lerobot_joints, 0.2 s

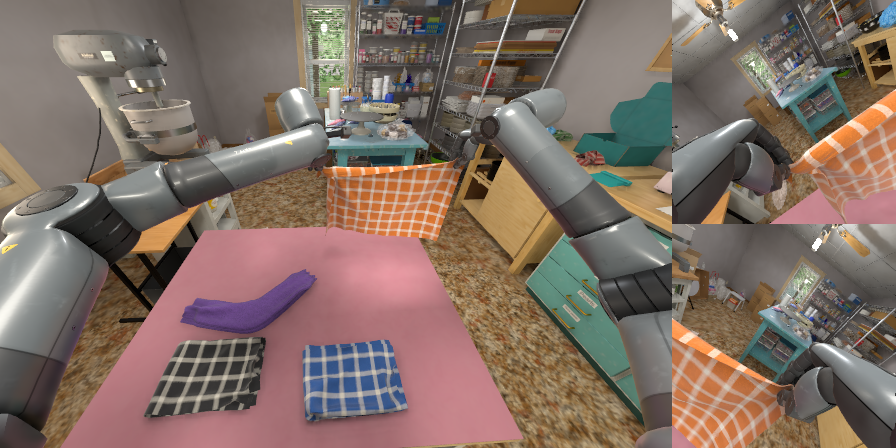R joints 60 57 -25 78 57 -70 21, 754 -348 465, 22 7 -97, 97 3 22, 0, tips 16 47 120, 24 56 124, 6 55 124, -13 50 121. L joints 88 45 -67 86 52 -70 67, 738 43 464, 23 -6 -97, -97 -2 -23, 0, tips 16 -50 120, 24 -58 125, 6 -51 123, -13 -50 121. Torso joints 634. Base. Head 0 37. Camera 137 0 719, 80 0 -60, 0 -100 0
{"right_j1.pos": 59.6, "right_j2.pos": 56.9, "right_j3.pos": -25.1, "right_j4.pos": 78.0, "right_j5.pos": 56.9, "right_j6.pos": -69.7, "right_j7.pos": 20.9, "right_grip.pos": 0, "right_thumb_x.pos": 16.3, "right_thumb_y.pos": 46.9, "right_thumb_z.pos": 120.1, "right_index_x.pos": 24.3, "right_index_y.pos": 55.6, "right_index_z.pos": 124.5, "right_middle_x.pos": 5.6, "right_middle_y.pos": 55.4, "right_middle_z.pos": 123.8, "right_ring_x.pos": -12.8, "right_ring_y.pos": 49.9, "right_ring_z.pos": 121.1, "left_j1.pos": 87.8, "left_j2.pos": 44.5, "left_j3.pos": -67.5, "left_j4.pos": 86.1, "left_j5.pos": 52.1, "left_j6.pos": -70.3, "left_j7.pos": 67.2, "left_grip.pos": 0, "left_thumb_x.pos": 16.4, "left_thumb_y.pos": -49.9, "left_thumb_z.pos": 119.7, "left_index_x.pos": 24.5, "left_index_y.pos": -57.8, "left_index_z.pos": 125.2, "left_middle_x.pos": 5.6, "left_middle_y.pos": -51.5, "left_middle_z.pos": 122.5, "left_ring_x.pos": -12.8, "left_ring_y.pos": -50.1, "left_ring_z.pos": 120.9, "t1.pos": 633.9, "forward.pos": 0.0, "left.pos": 0.0, "turn_left.pos": 0.0, "pan.pos": 0.0, "tilt.pos": 37.1}

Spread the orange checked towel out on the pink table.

{"right_j1.pos": 59.7, "right_j2.pos": 56.8, "right_j3.pos": -25.2, "right_j4.pos": 77.8, "right_j5.pos": 56.9, "right_j6.pos": -69.8, "right_j7.pos": 20.8, "right_grip.pos": 0, "right_thumb_x.pos": 20.7, "right_thumb_y.pos": 69.9, "right_thumb_z.pos": 107.3, "right_index_x.pos": 22.3, "right_index_y.pos": 37.1, "right_index_z.pos": 115.9, "right_middle_x.pos": 5.6, "right_middle_y.pos": 46.5, "right_middle_z.pos": 119.5, "right_ring_x.pos": -12.9, "right_ring_y.pos": 49.8, "right_ring_z.pos": 121.1, "left_j1.pos": 87.8, "left_j2.pos": 44.6, "left_j3.pos": -67.4, "left_j4.pos": 86.1, "left_j5.pos": 52.2, "left_j6.pos": -70.3, "left_j7.pos": 67.1, "left_grip.pos": 0, "left_thumb_x.pos": 21.6, "left_thumb_y.pos": -71.4, "left_thumb_z.pos": 107.2, "left_index_x.pos": 22.5, "left_index_y.pos": -37.7, "left_index_z.pos": 115.6, "left_middle_x.pos": 5.6, "left_middle_y.pos": -45.5, "left_middle_z.pos": 119.5, "left_ring_x.pos": -12.9, "left_ring_y.pos": -50.1, "left_ring_z.pos": 120.9, "t1.pos": 633.9, "forward.pos": 0.0, "left.pos": 0.0, "turn_left.pos": 0.0, "pan.pos": 0.0, "tilt.pos": 37.2}
